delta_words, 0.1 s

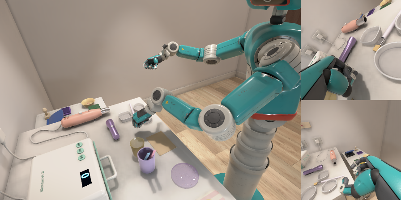R -25 301 773, -30 50 -81, -94 0 35, 13, tips 11 15 72, 11 47 73, 4 29 50, -7 26 44, -14 26 39. L -69 433 511, -8 99 8, 99 8 11, 0, tips 14 -29 53, 11 -31 82, 4 -29 50, -7 -27 44, -15 -25 39. Camera 459, -3 52 85, 100 6 0

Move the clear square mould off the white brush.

R right 0 close 1t500500500i500500499m500500500r500500500l500500500 L left 2 up 16 away 1 ccw 7 tipright 3t500500501i500500500m500500500r500500500l500500500
